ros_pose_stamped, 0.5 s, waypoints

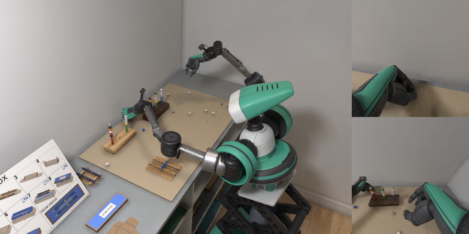R 610 -154 273, 13 45 -88, 96 -27 0, 11, tips 15 29 124, 15 66 126, 6 43 74, -10 40 66, -21 39 60. L 827 130 23, 33 -41 -85, -77 -63 1, 4, tips 15 -32 125, 16 -59 127, 6 -44 74, -10 -40 66, -22 -39 59. Base. Camera -311 1120 1092, 51 -63 -58, -78 -63 1
right_pose: {position: {x: 0.6098, y: -0.1545, z: 0.2730}, orientation: {x: -0.772, y: -0.588, z: -0.195, w: 0.145}}
right_gripper: {position: 0.0109}
right_thumb: {thumb_x: 0.0154, thumb_y: 0.0286, thumb_z: 0.1240}
right_index: {index_x: 0.0152, index_y: 0.0657, index_z: 0.1259}
right_middle: {middle_x: 0.0064, middle_y: 0.0433, middle_z: 0.0738}
right_ring: {ring_x: -0.0096, ring_y: 0.0402, ring_z: 0.0658}
right_little: {little_x: -0.0209, little_y: 0.0391, little_z: 0.0596}
left_pose: {position: {x: 0.8274, y: 0.1299, z: 0.0233}, orientation: {x: 0.870, y: -0.410, z: 0.247, w: 0.120}}
left_gripper: {position: 0.0040}
left_thumb: {thumb_x: 0.0154, thumb_y: -0.0323, thumb_z: 0.1251}
left_index: {index_x: 0.0159, index_y: -0.0588, index_z: 0.1269}
left_middle: {middle_x: 0.0063, middle_y: -0.0439, middle_z: 0.0744}
left_ring: {ring_x: -0.0098, ring_y: -0.0402, ring_z: 0.0661}
left_little: {little_x: -0.0216, little_y: -0.0390, little_z: 0.0592}
base: {forward: 0.0000, left: 0.0000, turn_left: 0.000}

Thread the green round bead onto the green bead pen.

right_pose: {position: {x: 0.6103, y: -0.1544, z: 0.2727}, orientation: {x: -0.772, y: -0.588, z: -0.194, w: 0.145}}
right_thumb: {thumb_x: 0.0155, thumb_y: 0.0288, thumb_z: 0.1241}
right_index: {index_x: 0.0150, index_y: 0.0655, index_z: 0.1258}
right_ring: {ring_x: -0.0096, ring_y: 0.0400, ring_z: 0.0655}
right_little: {little_x: -0.0208, little_y: 0.0386, little_z: 0.0595}
left_pose: {position: {x: 0.8167, y: 0.1444, z: 0.0722}, orientation: {x: 0.870, y: -0.410, z: 0.247, w: 0.120}}
left_gripper: {position: 0.0000}
left_thumb: {thumb_x: 0.0154, thumb_y: -0.0371, thumb_z: 0.1227}
left_index: {index_x: 0.0159, index_y: -0.0542, index_z: 0.1239}
left_middle: {middle_x: 0.0063, middle_y: -0.0441, middle_z: 0.0690}
left_ring: {ring_x: -0.0097, ring_y: -0.0401, ring_z: 0.0608}
left_little: {little_x: -0.0209, little_y: -0.0400, little_z: 0.0549}
